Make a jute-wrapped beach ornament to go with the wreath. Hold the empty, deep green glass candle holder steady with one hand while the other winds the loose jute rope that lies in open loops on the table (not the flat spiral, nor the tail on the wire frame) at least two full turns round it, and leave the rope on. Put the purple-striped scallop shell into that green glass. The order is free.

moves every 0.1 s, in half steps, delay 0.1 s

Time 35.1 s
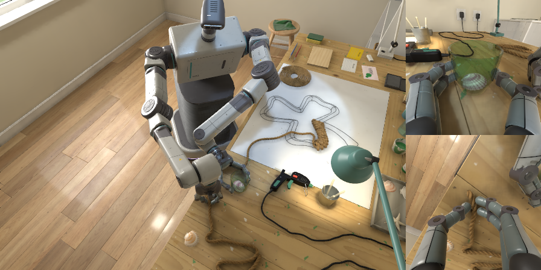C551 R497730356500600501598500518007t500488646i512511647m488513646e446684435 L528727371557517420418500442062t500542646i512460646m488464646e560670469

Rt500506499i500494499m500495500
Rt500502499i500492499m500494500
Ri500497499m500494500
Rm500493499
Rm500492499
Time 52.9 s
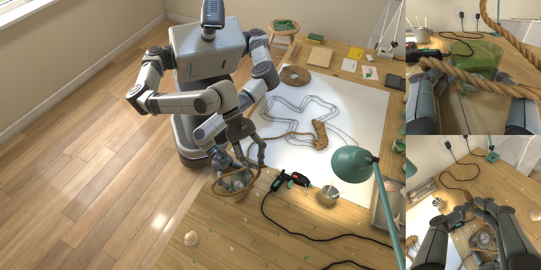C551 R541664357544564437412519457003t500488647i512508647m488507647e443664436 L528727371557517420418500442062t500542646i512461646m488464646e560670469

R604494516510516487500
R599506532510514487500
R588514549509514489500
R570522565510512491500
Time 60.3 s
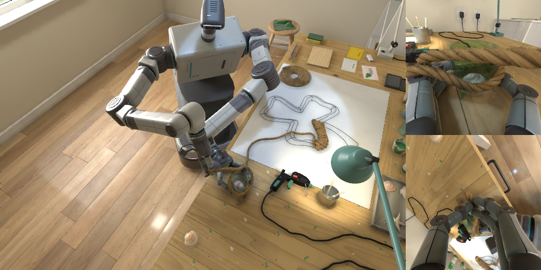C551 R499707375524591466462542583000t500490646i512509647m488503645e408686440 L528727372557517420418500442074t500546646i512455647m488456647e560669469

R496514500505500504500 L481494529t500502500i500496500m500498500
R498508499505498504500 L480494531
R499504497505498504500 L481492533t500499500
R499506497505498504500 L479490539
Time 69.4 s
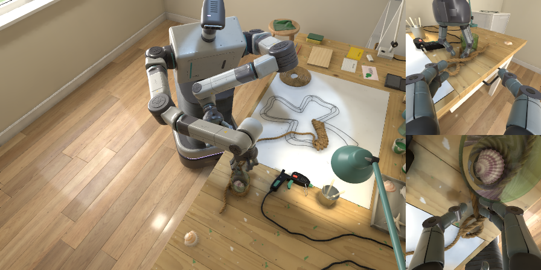C551 R533727387498600496401498487021t500480645i512518647m488518647e453682436 L511716417525528407404500474092t500555646i512446646m488446647e576650475

R499514502
R499506502
hold
hold
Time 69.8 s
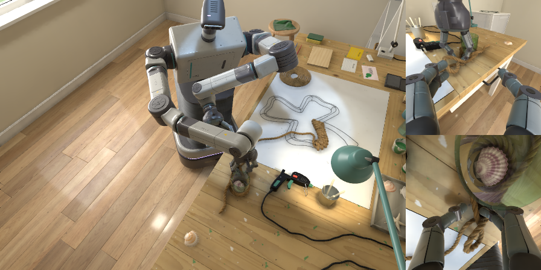C551 R533729387499600496401498487021t500480645i512518647m488518647e453683436 L511716417525528407404500474092t500555646i512446646m488446647e576650475

hold
hold
Rt500501500i500499500m500498500
Rt500505500i500495500m500495500
Rm500495500
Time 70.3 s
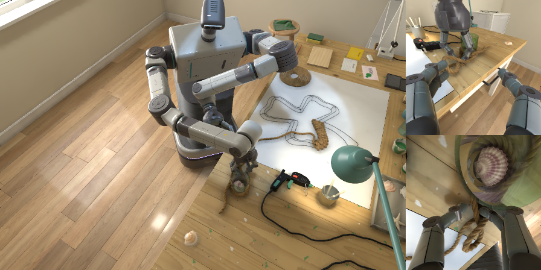C551 R533730387499600496401498487018t500482645i512517647m488517647e453683436 L511716417525528407404500474092t500555646i512446646m488446647e576650475

Rt500505500i500495500m500495500
Rt500505500i500495500m500494500
Rt500505500i500495500m500494500
Rt500505500i500495500m500494500
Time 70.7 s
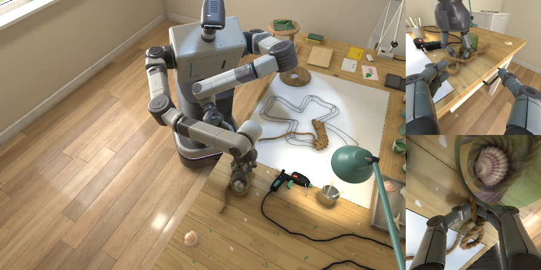C551 R533730387499600496401498487008t500487646i512512647m488512647e453683436 L511716417525528407404500474092t500555646i512446646m488446647e576650475

Rt500506500i500494500m500493500
Rt500502499i500494499m500492498
Ri500493499m500496498
Ri500492499
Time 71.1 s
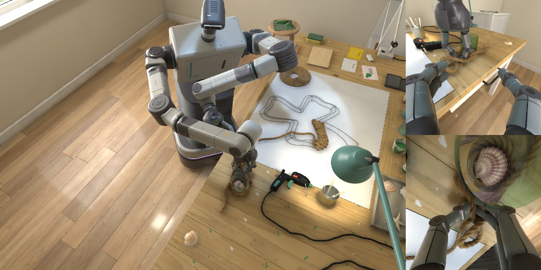C551 R533729387499600496401498487006t500486647i512508648m488510648e452683436 L511716417525528407404500474092t500555646i512446646m488446647e576650475

Ri500492499
Rt500505498i500496498m500496498
Rt500509497i500495497m500493498
Ri500495497
hold
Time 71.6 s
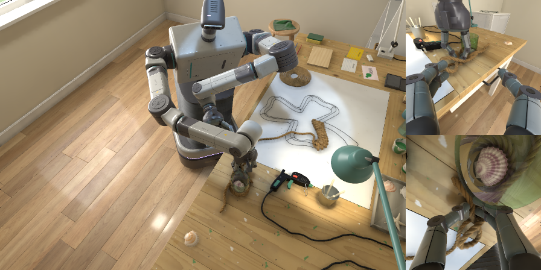C551 R533730387499600496401498487006t500485647i512507648m488509648e453683436 L511716417525528407404500474092t500555646i512446646m488446647e576650475

Rt500508497
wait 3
R504494506500494500500
R509490510503484499500
R516486513503474499500
R520484515504468500500
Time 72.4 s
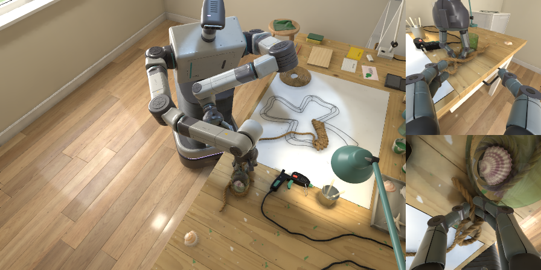C551 R535728388499600497403499477006t500485647i512507648m488509648e454683436 L511716417525528407404500474092t500555646i512446646m488446647e576650475

R528482516504464500500
R534480517503462499500 L503496499
R543478516498460499500 L510496482500502500500e512496503
R549478517494460498500 L520496465500504500500
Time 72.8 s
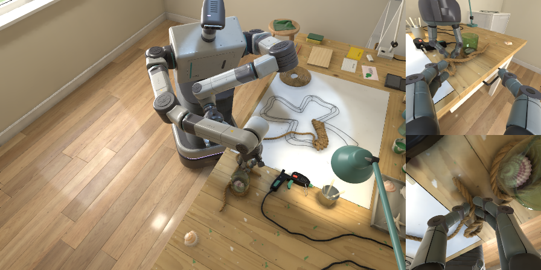C551 R542725391500600499412499452006t500485647i512507648m488509648e460680438 L511716415525528407403500474092t500555646i512446646m488446647e576650476

R554478517493462497500 L528496449502506501500
R555482513493462497500 L533496438502508501500
R556480511492460499500 L536494433502510501500
R554480512492460499500 L533496434502510501500
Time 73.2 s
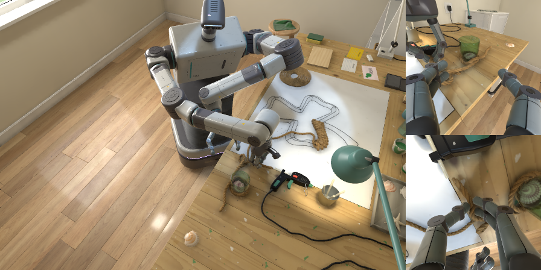C551 R553722393503600494429498430006t500485647i512507648m488509648e469677441 L518716403520529406402500479092t500555646i512446646m488446647e584649478

R549482512494464498500 L532494435502510501500
R545484513494466498500 L531496433502510501500
R535486509494474498500 L530498437502510501500e522508505
R523490508496482498500 L523502442503512499500
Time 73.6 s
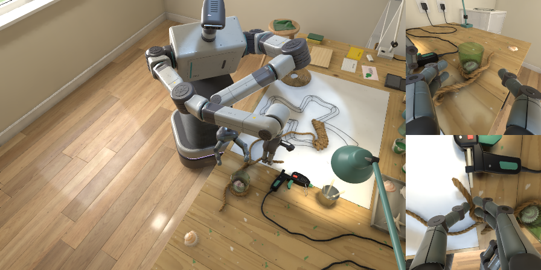C551 R563719395505599491447496415006t500485647i512507648m488509648e477674445 L524716389514530406401500486092t500555646i512446646m488446647e590650479

R509492504498490499500 L517500451503514499500
L513502460502516501500
L511502465502518501500
L510504467502518501500
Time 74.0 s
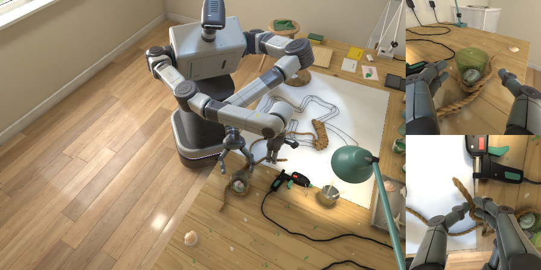C551 R564718395506599491451495413006t500485647i512507648m488509648e478674446 L527717380504532405400500496092t500555646i512446646m488446647e594652481

L509504465502518501500
L507506468503518499500
L506504470503516499500
L505502474502514501500
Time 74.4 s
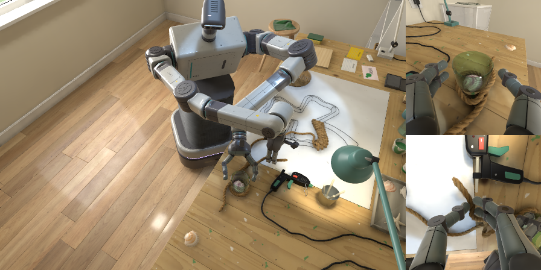C551 R564718395506599491451495413006t500485647i512507648m488509648e478674446 L528719373493534406400500508092t500555646i512446646m488446647e597654481

L503500484
hold
hold
hold
hold
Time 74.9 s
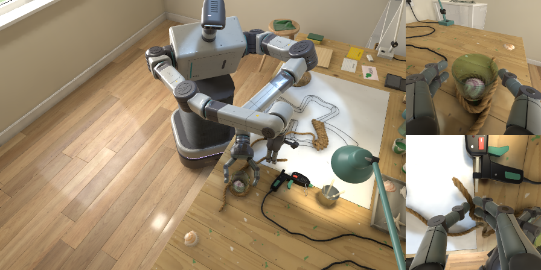C551 R564718395506599491451495413006t500485647i512507648m488509648e478674445 L529719371489534407401500512092t500555646i512446646m488446647e598654481

hold
R496498505 L497496501
L495496502
hold
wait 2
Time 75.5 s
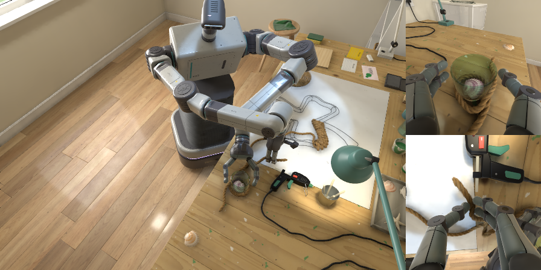C551 R564718396506599491451495413006t500485647i512507648m488509648e478674445 L528719371489534407401500511092t500555646i512446646m488446647e598654481

Lt500494500i500503500m500502500
Lt500492500i500505500m500504500
Lt500494500i500505500
Lt500498500i500505500m500504500
Li500505500m500504500
Li500505500m500504500
